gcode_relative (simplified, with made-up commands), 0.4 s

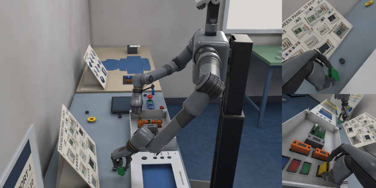R 435 -16 60, -5 -6 -100, 10 99 -6, 13, tips 17 26 123, 25 66 125, 6 44 63, -14 43 56. L 434 514 63, 0 -1 -100, -100 3 0, 13, tips 17 -26 123, 25 -66 125, 6 -45 63, -14 -42 56. Base. Camera 183 1589 928, 14 -90 -41, -99 -15 1

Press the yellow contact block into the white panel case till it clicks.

T1 G91 G1 X1.0 Y1.1 Z-5.7 A1.1 B-1.3 C0.2 S0.0
T2 G91 G1 X0.0 Y0.0 Z0.0 A0.0 B0.0 C0.0 S0.0
